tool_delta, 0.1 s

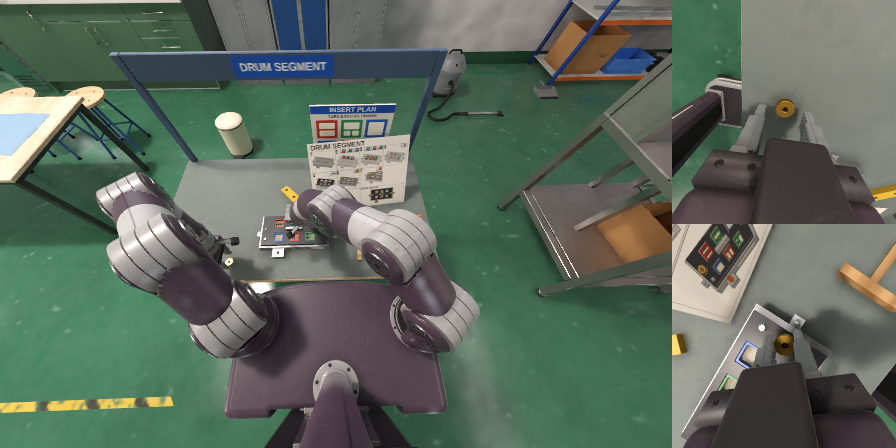R -56 811 441, 32 90 30, 69 0 -72, 28. L -431 835 302, 0 100 0, -3 0 100, 50. Base. Camera 883, 0 88 48, 100 0 0

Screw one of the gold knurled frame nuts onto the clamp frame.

R499500503500500500472 L500500500 B500500500
